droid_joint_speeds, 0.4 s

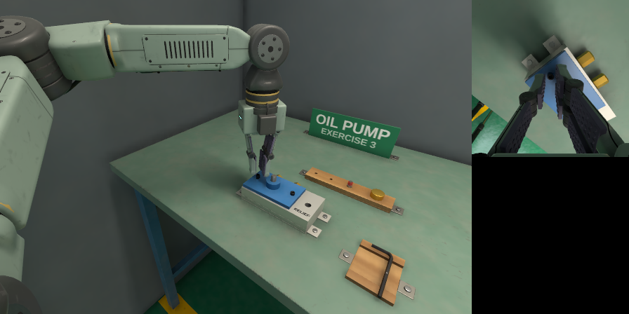R joints -34 109 85 106 70 89 -92, 664 -174 80, 0 0 -100, 32 -95 0, 13. Torso joints 618. Camera 221 -183 373, 85 12 -52, 13 -99 -1

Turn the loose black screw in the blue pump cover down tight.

[0.00, -0.07, -0.03, 0.00, 0.05, 0.05, -1.62, 0.89, 0.004]
